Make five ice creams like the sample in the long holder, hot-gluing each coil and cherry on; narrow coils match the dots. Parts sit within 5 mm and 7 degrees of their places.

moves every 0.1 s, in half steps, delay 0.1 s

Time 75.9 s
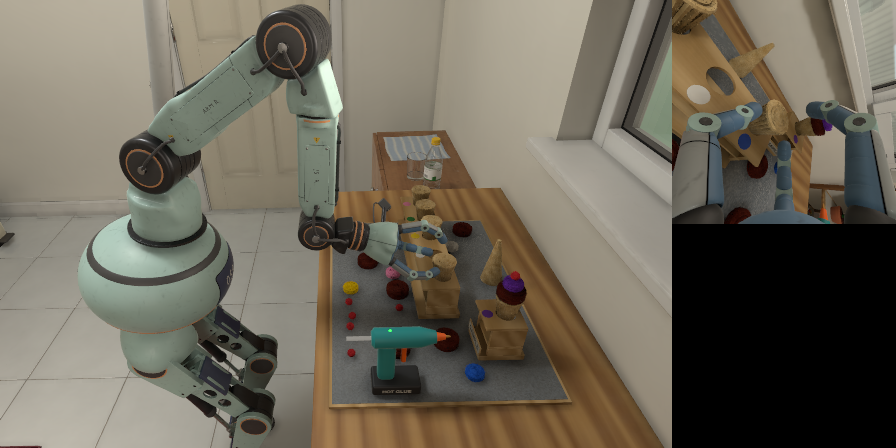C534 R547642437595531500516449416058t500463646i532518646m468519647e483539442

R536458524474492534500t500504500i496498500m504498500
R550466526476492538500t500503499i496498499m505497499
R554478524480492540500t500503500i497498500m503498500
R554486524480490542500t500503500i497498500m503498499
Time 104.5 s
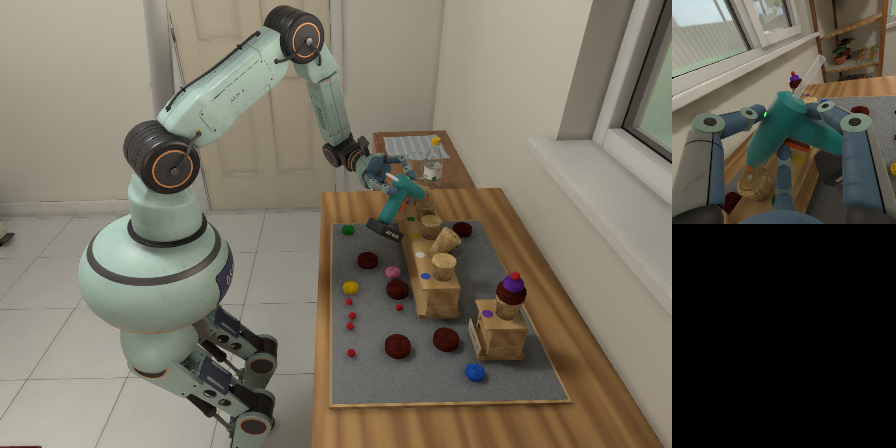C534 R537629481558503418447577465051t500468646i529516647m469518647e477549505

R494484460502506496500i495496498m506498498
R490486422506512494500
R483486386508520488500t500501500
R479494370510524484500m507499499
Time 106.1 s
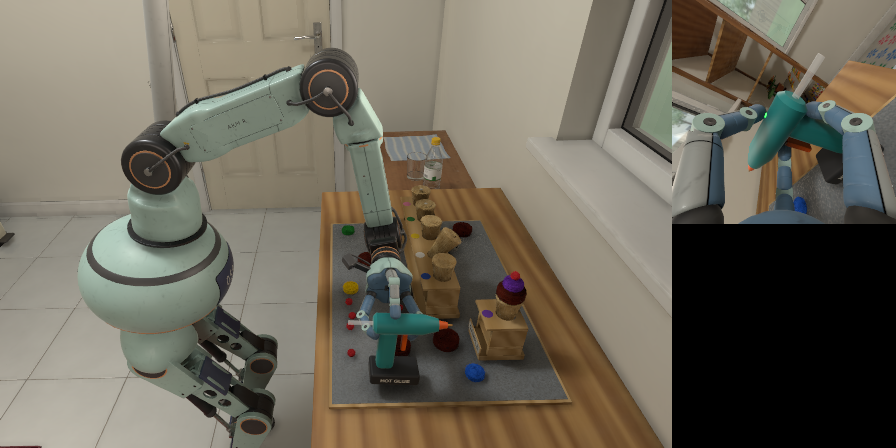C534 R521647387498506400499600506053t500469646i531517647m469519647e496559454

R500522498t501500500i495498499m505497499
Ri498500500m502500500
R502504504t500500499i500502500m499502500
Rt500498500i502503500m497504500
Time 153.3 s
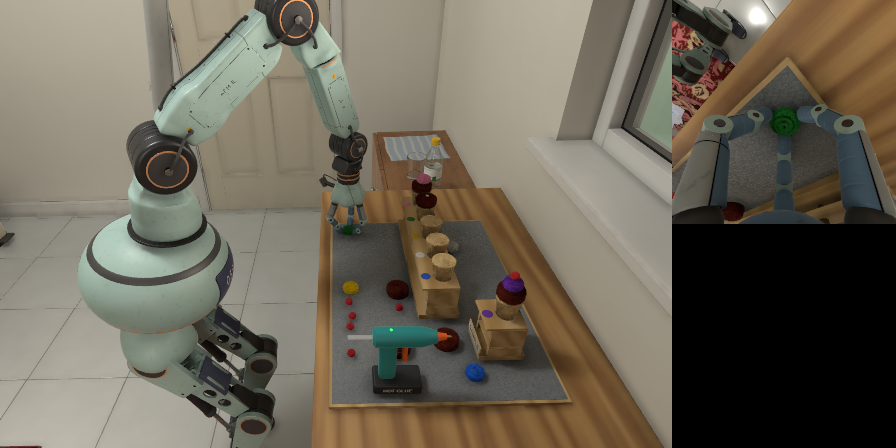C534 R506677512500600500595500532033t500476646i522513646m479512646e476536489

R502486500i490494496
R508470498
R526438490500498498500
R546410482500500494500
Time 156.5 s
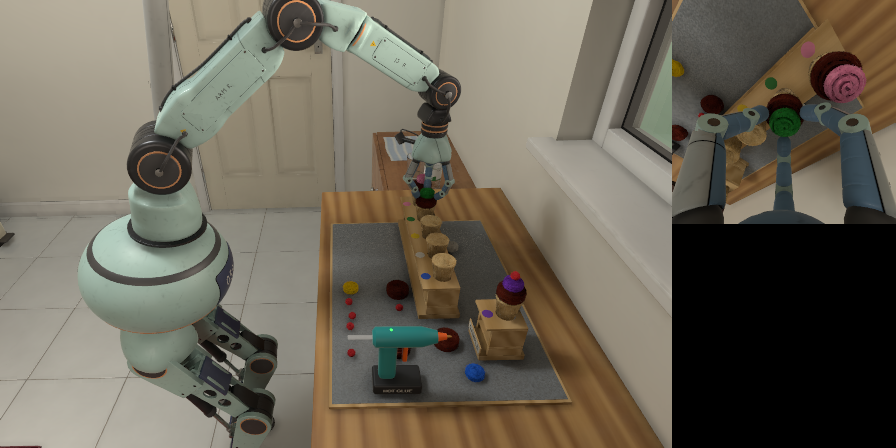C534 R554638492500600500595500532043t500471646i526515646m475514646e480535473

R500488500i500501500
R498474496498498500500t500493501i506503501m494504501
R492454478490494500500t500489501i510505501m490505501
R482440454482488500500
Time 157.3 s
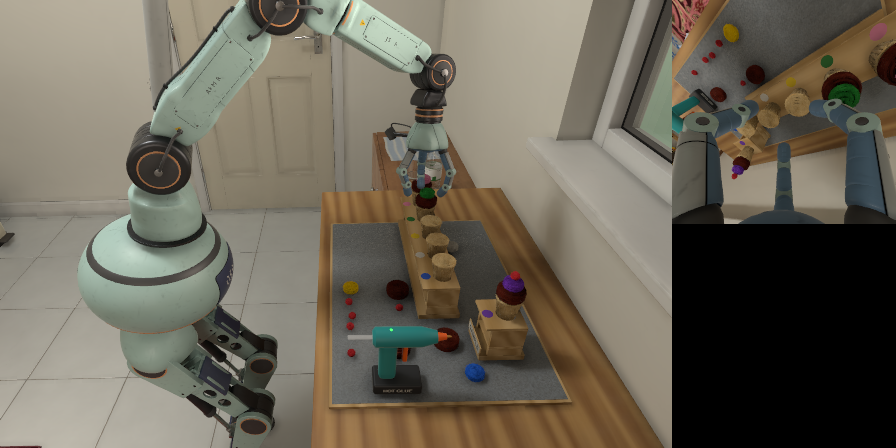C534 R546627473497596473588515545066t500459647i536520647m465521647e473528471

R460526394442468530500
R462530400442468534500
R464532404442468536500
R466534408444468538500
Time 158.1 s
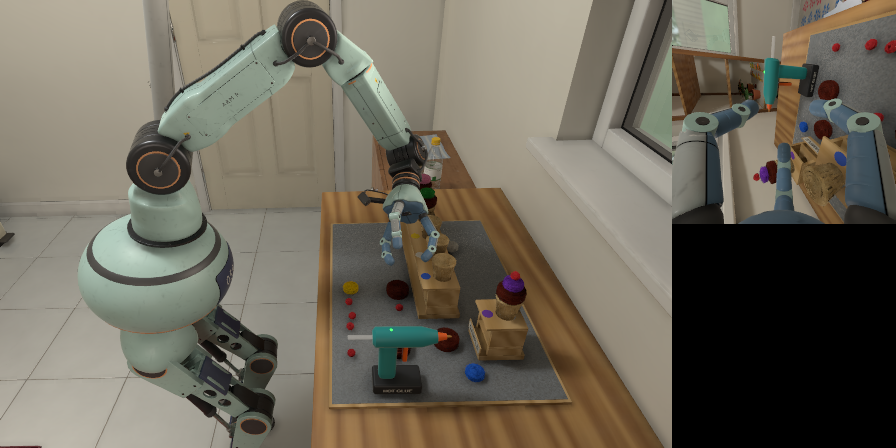C534 R531638427490539408537587533066t500459647i536520647m464521647e486542473

R464550392458478544500
R468548398466482538500
R476540422478488528500
R484528452488494516500
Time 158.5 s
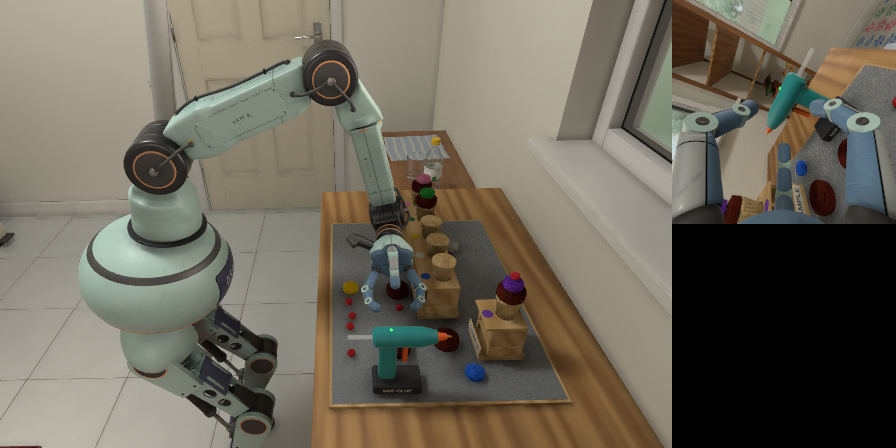C534 R524647405498509400504599509066t500459647i536520647m464521647e496558466

R492514480494498506500
hold
hold
R500500498
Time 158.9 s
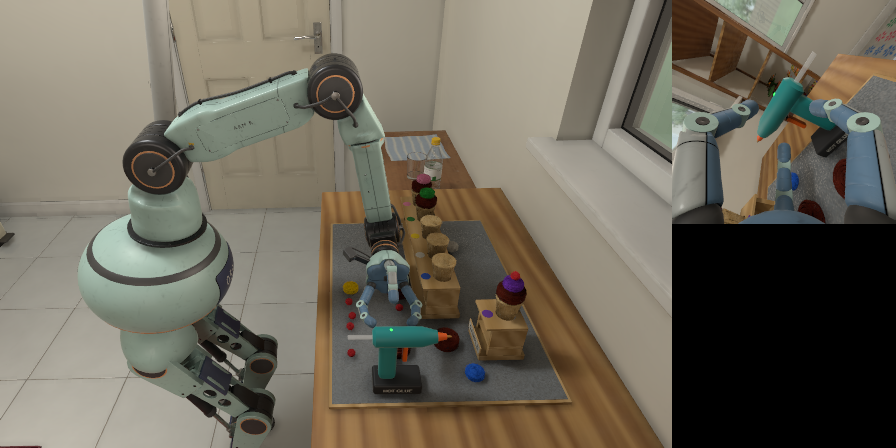C534 R523650400499505400500600505066t500459647i536520647m464521647e498564462

hold
R500500500
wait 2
R500504488
R498506474
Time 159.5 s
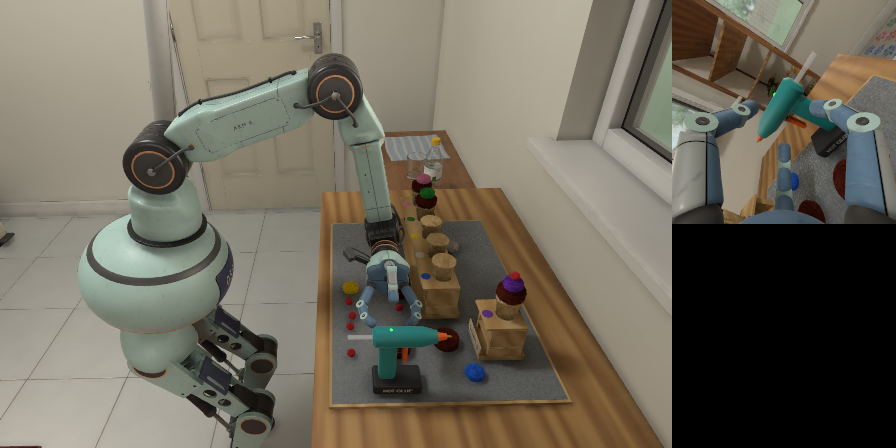C534 R523650400499505400500600505066t500459647i536520647m464521647e498564462

R498510452500502500500
R496510438
R498508450
R498504470t500506500i495498500m505497500
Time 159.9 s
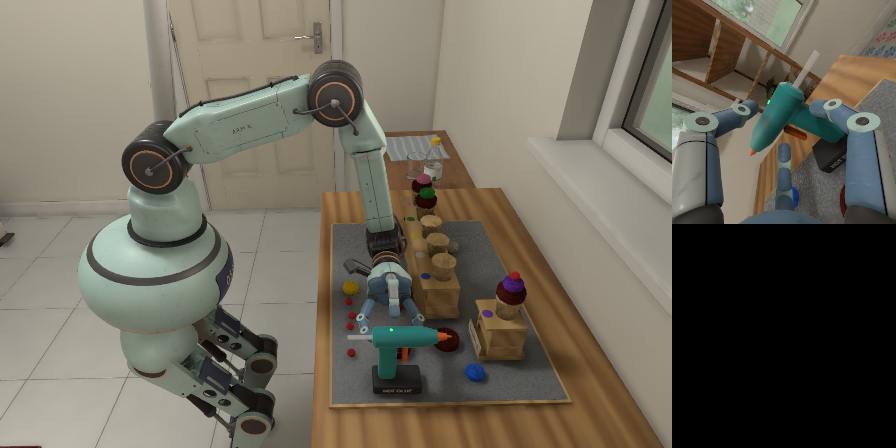C534 R522651391498505400500600505066t500459647i536520647m464521647e499566455

hold
Rt500506500i495497500m505497500
R500500500t500506500i500499500m501499500
Rt500506500
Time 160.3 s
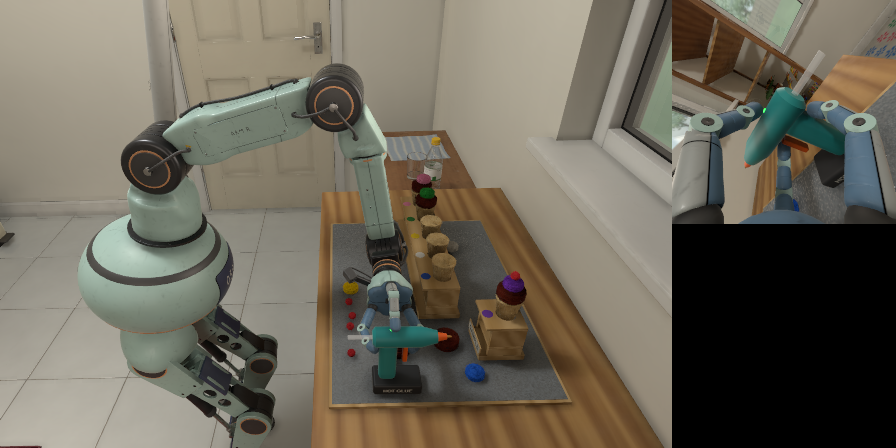C534 R522652387498505400500600505058t500465647i533519647m468519647e499566452

Rt500503499i495497499m505497499
Rt500505497i490495497m509495497
Rm509495497
R500498500t500505498i492497498m508496498
R500490502m507497498
R502478506500498502500
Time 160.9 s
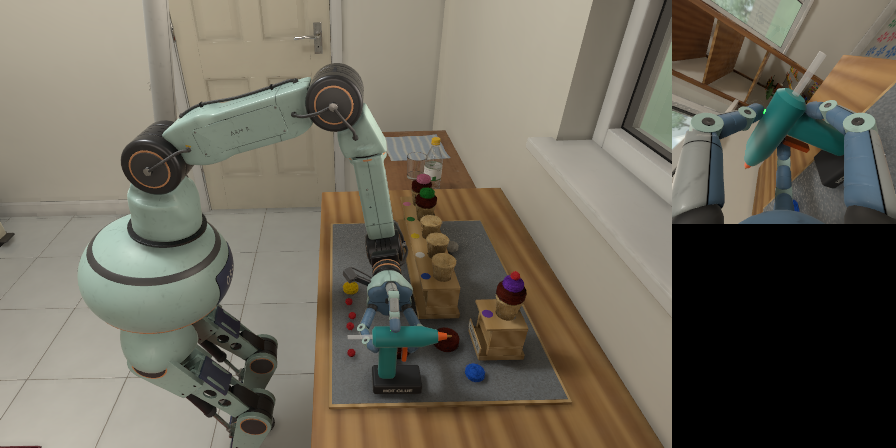C534 R522652387498505400500600505054t500467646i531518646m469517646e499566452

R506452528500494506500i492496498m508496498
R510430558500488512500t500503500
R512424590498480522500
R515432612496476528500m508496498
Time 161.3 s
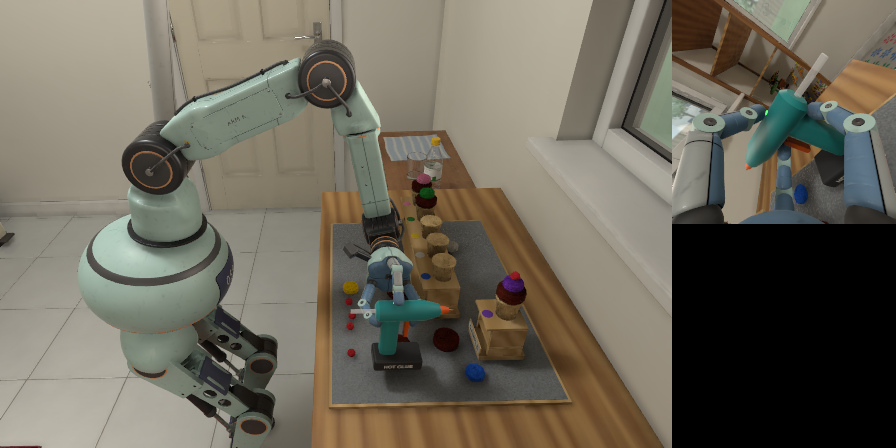C534 R524640396505505400492600505053t500469646i531519646m469518646e495557457

R519440624496472532500
R519448628494472534500
R519452628490472532500
R521456632488470530500i492495498m508497498
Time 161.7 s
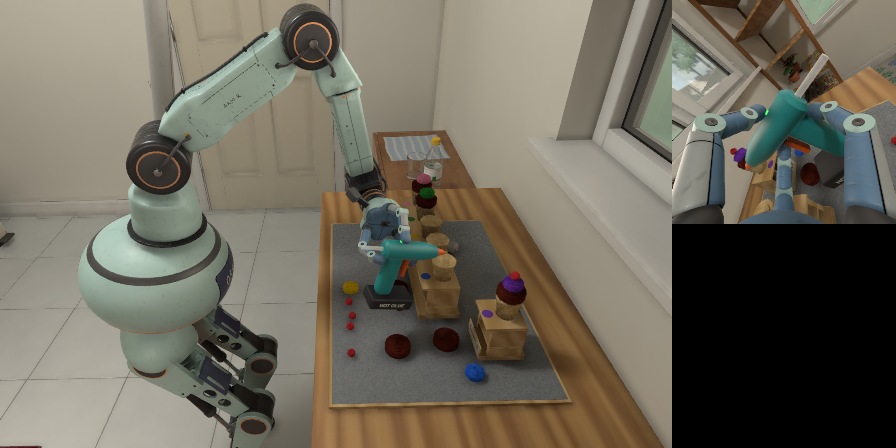C534 R528628423524505403468595497053t500469646i531519646m469518646e487544473

R521460632488472528500
R521462630488474526500
R521466634490474522500
R521474632490476518500m508498498
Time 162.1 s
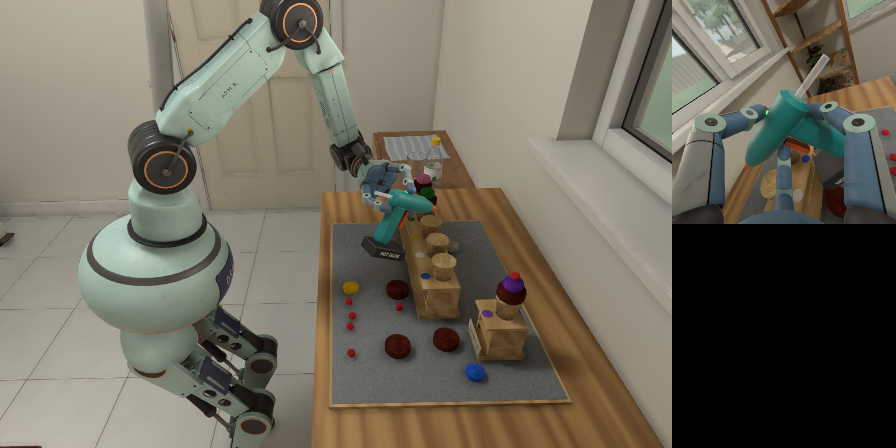C534 R532619452543504410452585481053t500469646i531519646m469518646e478538487

R521490626490478516500
R519508612492480512500
R512518572496488508500m509498498
R506522530498494504500
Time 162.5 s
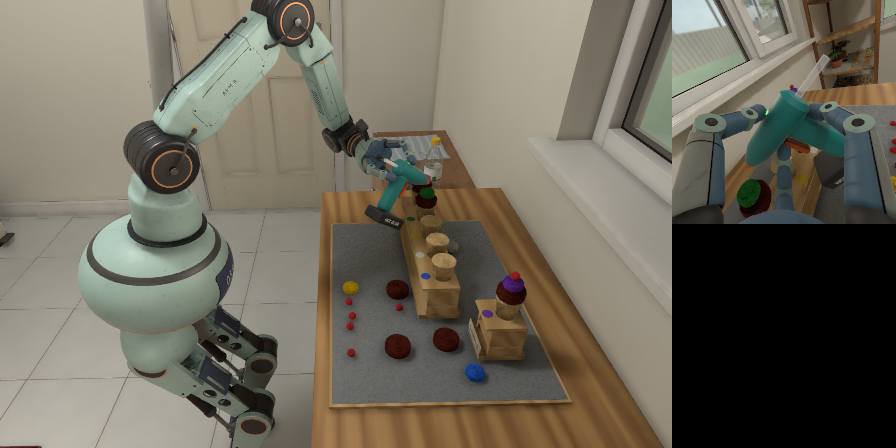C534 R536618479556504417447579468053t500469646i530519646m469518646e473539499

R502514506t500502499
hold
Ri493495498
Rm509499498
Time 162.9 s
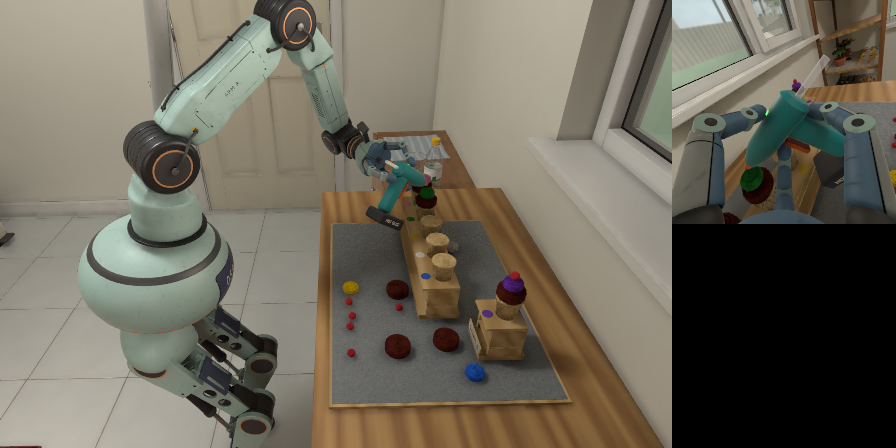C534 R536620480558504418447578467053t500469646i530519646m469518646e473541502

hold
hold
R502502498t500507498i486491495m516494495
R504504498498500500500t500513496i478486491m524489491
Rt500516494i475484489m527488489
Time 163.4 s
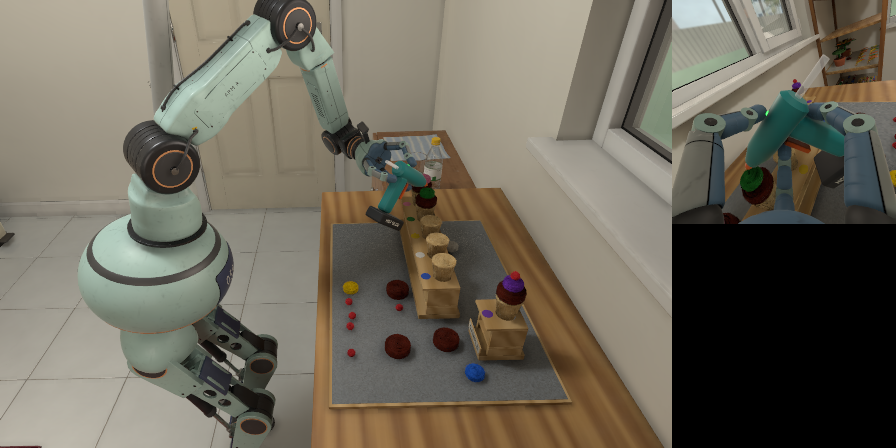C534 R537621480558504418447578467052t500470646i530519646m470518646e473541502

hold
Rm523489490
Rm522489491
Rt500513496i480486492m519491493
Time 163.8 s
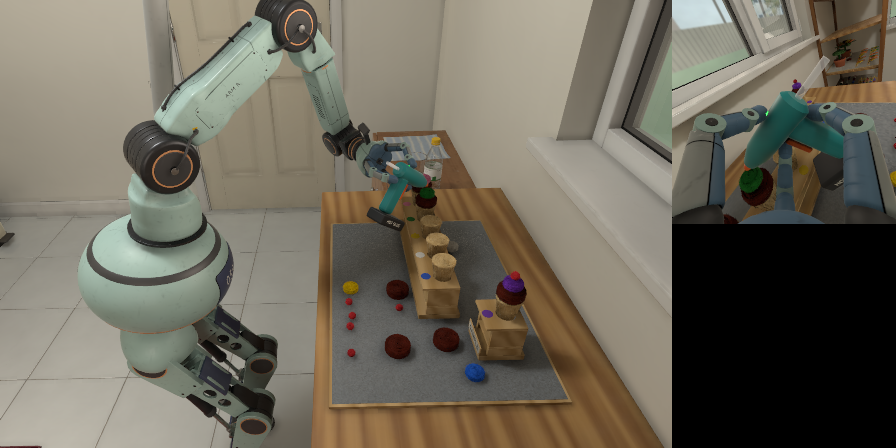C534 R537621480558504418447578466047t500471645i529519646m474517645e474542502

Rt500509497i484489494m514493495
Rt500506498i488490495m511495496
R500498500t500505499i490492497m509497497
R500494500t500504499i492493497m509498497
R500488500t500503499i492494498m509498498
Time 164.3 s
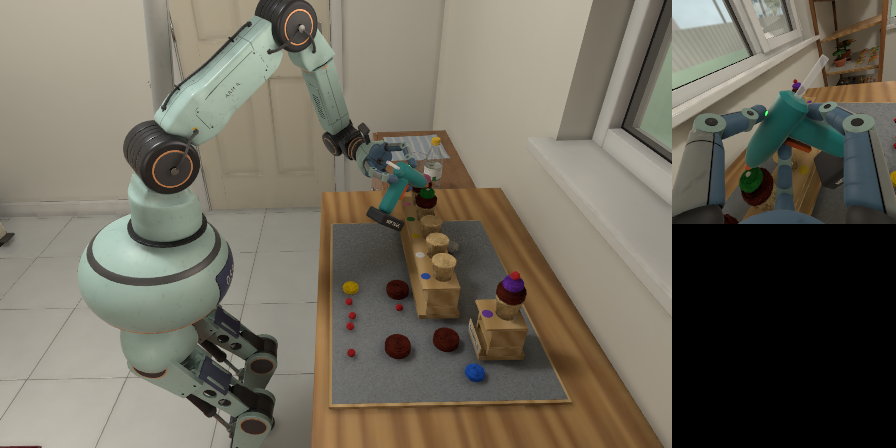C534 R537621480558504418447578466050t500470646i530518646m471518646e474542502

R498484498t500502499i493495498m508498498
R500490490t500501500i493495498
R500500478500502500500m507498499
R500514456t500501500i494496498
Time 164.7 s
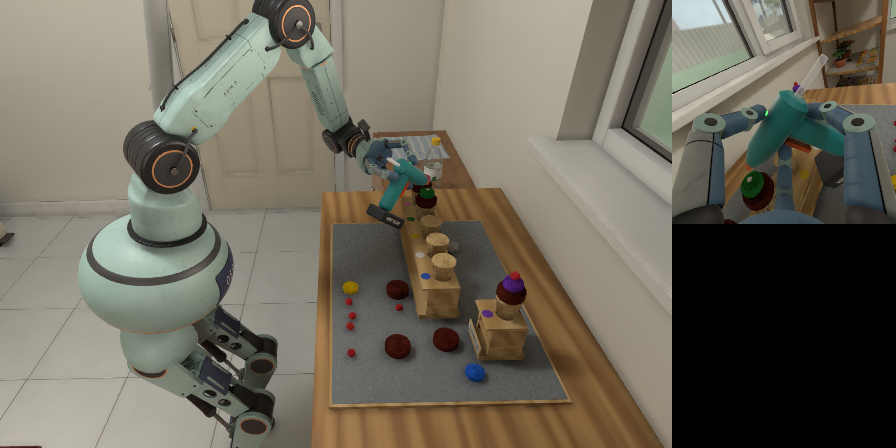C534 R537619479557504418447578466052t500469646i531518646m470518646e473540500

R500528438498502500500
R500542436498502502500
R498548444498502504500
R498538464t500501500m508498498
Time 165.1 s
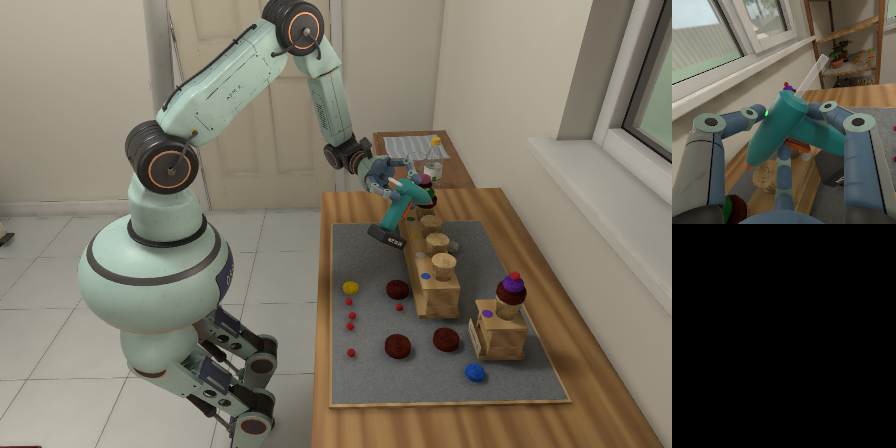C534 R537626466556503417446577466053t500469646i531518646m469518647e478543496

R498526480i494497499
R500512492
hold
R500498500500500502500
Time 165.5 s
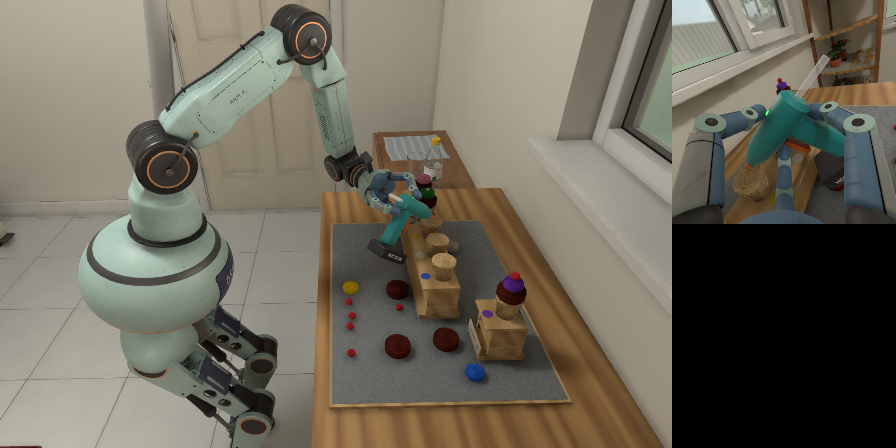C534 R537631462556503417445577466053t500469646i531519646m469518647e481547495

hold
hold
R498500504t500506498i488492496m515495496
R496500504t500512496i479487492m523490492
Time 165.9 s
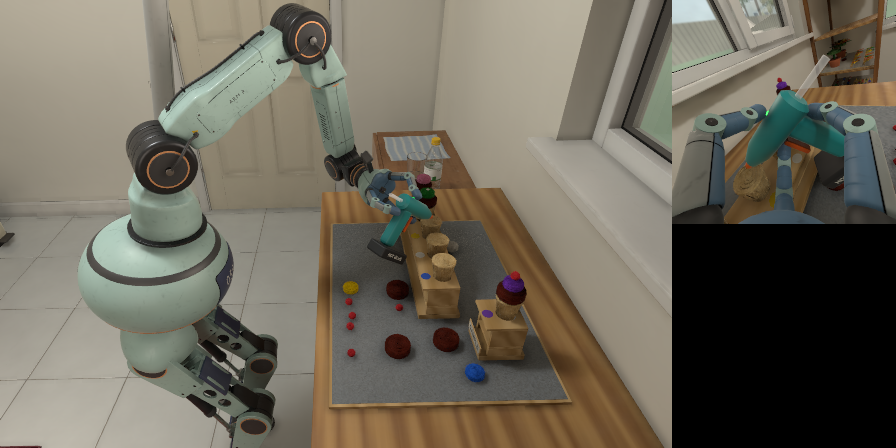C534 R537631462556504417445576466053t500469646i530519646m469518647e481547495

R498500504t500516494i475485489m528487488
Rm526488489
Rm523489490
Ri477485489
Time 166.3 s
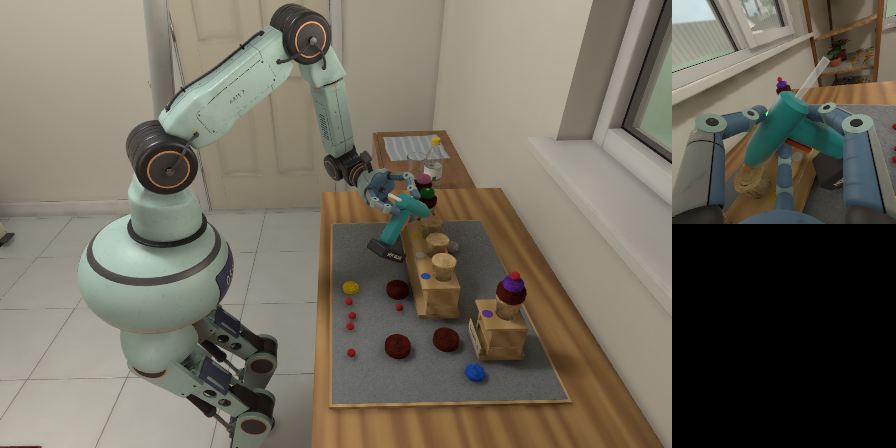C534 R537631463556504417445576466047t500471646i528518646m473517646e481547496

Rt500513495i480486491m520491492
Rt500509497i485489494m515494494
Rt500507498i488491496m512496496
R498498500t500505499i491492497m510497497
R498494500t500503499i492493497m509497497
R500488500t500502499i493494498m508498498
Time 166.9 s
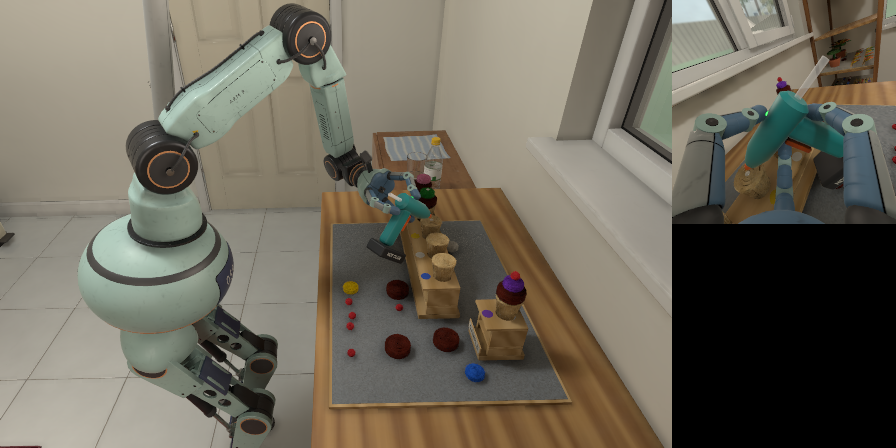C534 R536631463556504417445576466050t500470646i529518646m472518646e481547496

R500484496i493495498m508498498
R498484484500502498500t500501499m508498498
R494486464502508494500t500501500i494496498m508498498
R486492426508516488500m507498498
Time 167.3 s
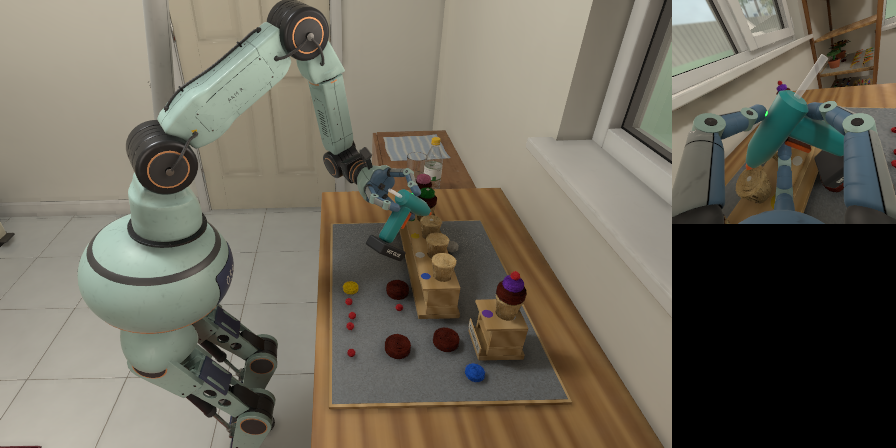C534 R536628461555504417445577467052t500469646i530518646m470518646e480544494

R480498392510524482500t500501500
R477506376512528476500i494497499m507499499
R475516374514530472500
R475522376514532468500
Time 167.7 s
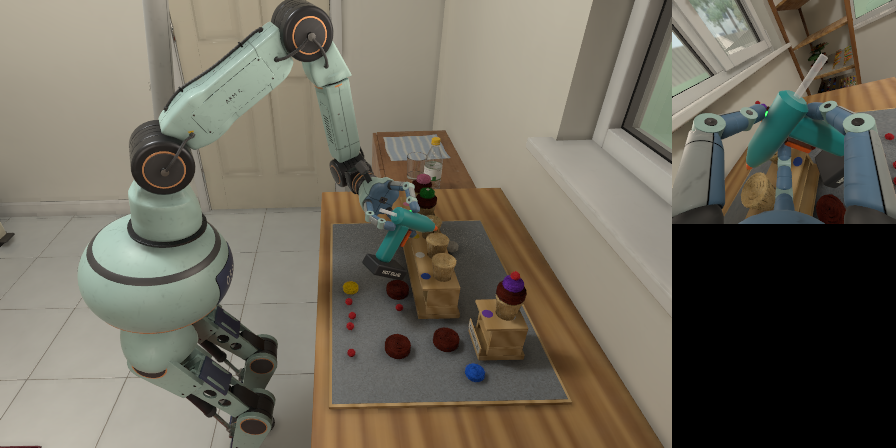C534 R532628439542504409452586482053t500469646i531518646m469518646e484543483

R475528376512532466500
R477534378510532464500t500502499i495496498m506495498
R477540380508532462500
R477548384504532464500i495497499
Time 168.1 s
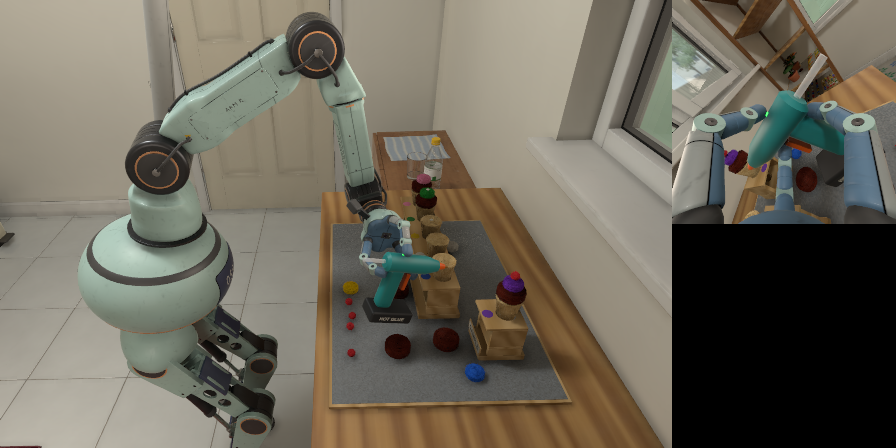C534 R527634412520505402474596500053t500469646i531518646m469519647e490548468

R480556394502528470500m507497499
R486560422502520478500
R492554454502512486500
R496536482t500501500
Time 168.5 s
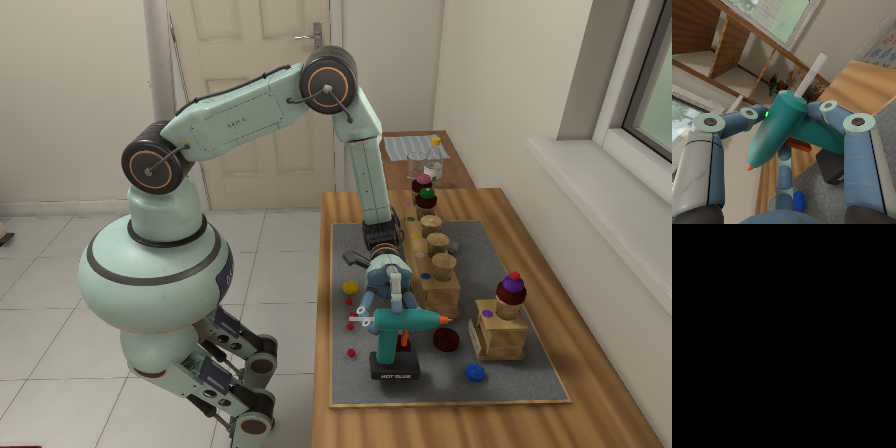C534 R522646389500505400497600505053t500469645i532518647m469519647e497560454

R498518498i495498499m505497499
Rt500501500i498499500m501499500
R502502504t500500499i500501500m499502500
Rt500498500i502503500m497503500
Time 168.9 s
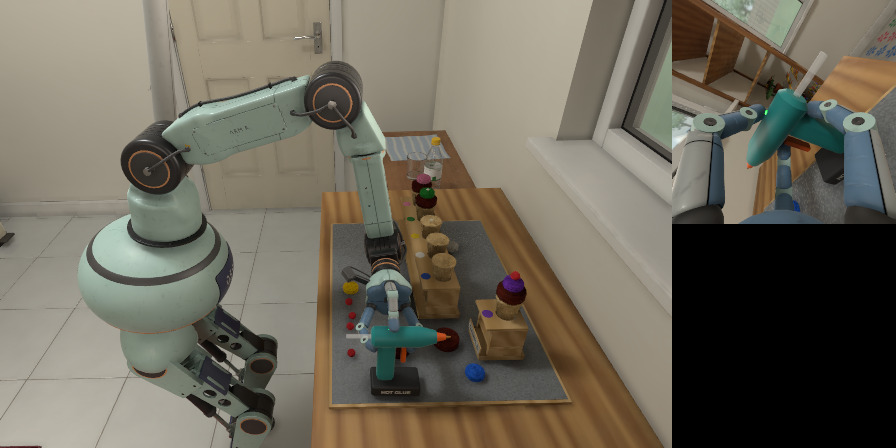C534 R521651386498505400500600505054t500468646i532517647m469518647e498565452

Rt500496500i504504500m496504500
Rt500490501i505505500m495503500
Ri505505500
Ri502502500m497500500
